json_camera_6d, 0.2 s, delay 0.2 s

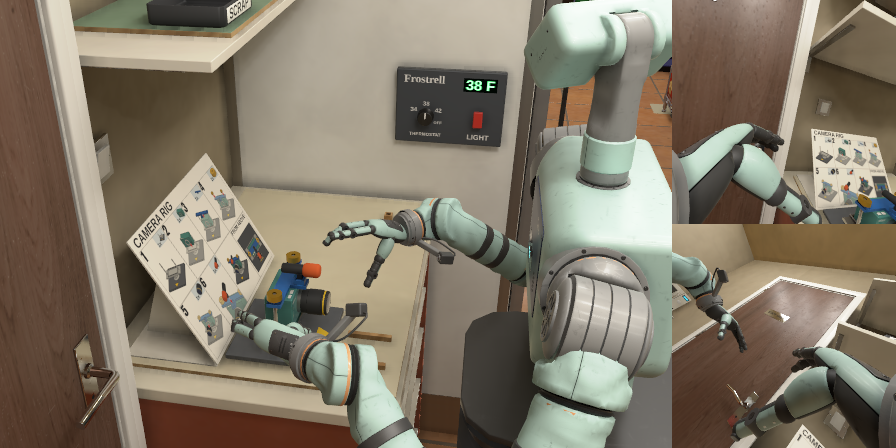R 22 65 1279, -70 71 -7, -52 -57 -63, 81, tips 30 -10 103, 20 112 91, 3 97 104. L -91 149 1108, -9 -3 100, 97 22 9, 81, tips 13 10 103, 18 -89 104, 3 -89 105. Base. Camera 952, -1 -88 -48
{"right": {"position": [0.022, 0.065, 1.279], "rotation": [0.487, 0.413, -0.770, -0.516, -0.575, -0.635], "gripper": 0.081, "thumb": [0.030, -0.010, 0.103], "index": [0.020, 0.112, 0.091], "middle": [0.003, 0.097, 0.104]}, "left": {"position": [-0.091, 0.149, 1.108], "rotation": [0.226, -0.974, -0.010, 0.970, 0.224, 0.095], "gripper": 0.081, "thumb": [0.013, 0.010, 0.103], "index": [0.018, -0.089, 0.104], "middle": [0.003, -0.089, 0.105]}, "base": [0.000, 0.000, 0.000]}

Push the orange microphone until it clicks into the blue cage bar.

{"done": true}
